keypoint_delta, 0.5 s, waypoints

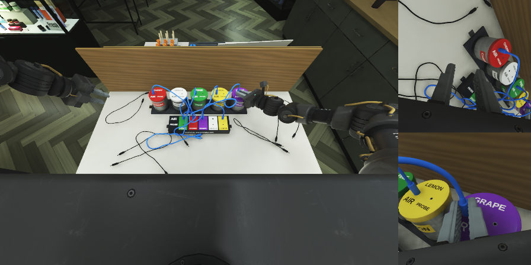R 229 566 552, -57 34 75, 79 0 61, 12. L -414 442 397, 26 86 44, 69 -48 54, 28. Base. Head 0 63. Camera 708, 0 89 46, 100 0 0

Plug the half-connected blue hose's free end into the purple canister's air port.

R501502504509502507491502493 L501501505500502500500501500 B500500500
